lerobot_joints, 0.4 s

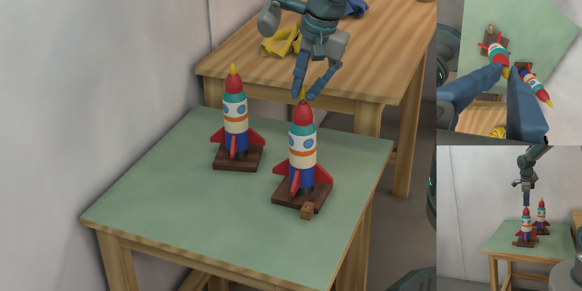R joints -40 8 110 -12 51 136, 439 285 263, 26 0 -97, 97 0 26, 14. Torso joints 80. Base. Camera 151 1320 823, 36 -77 -54, -92 -38 -7
{"j1.pos": -39.6, "j2.pos": 7.9, "j3.pos": 109.6, "j4.pos": -12.2, "j5.pos": 51.4, "j6.pos": 136.1, "grip.pos": 16, "t1.pos": 80.1, "forward.pos": 0.0, "left.pos": 0.0, "turn_left.pos": 0.0}

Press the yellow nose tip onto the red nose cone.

{"j1.pos": -39.5, "j2.pos": 8.7, "j3.pos": 110.6, "j4.pos": -12.5, "j5.pos": 49.7, "j6.pos": 136.5, "grip.pos": 10, "t1.pos": 80.1, "forward.pos": 0.1, "left.pos": -0.1, "turn_left.pos": 0.0}
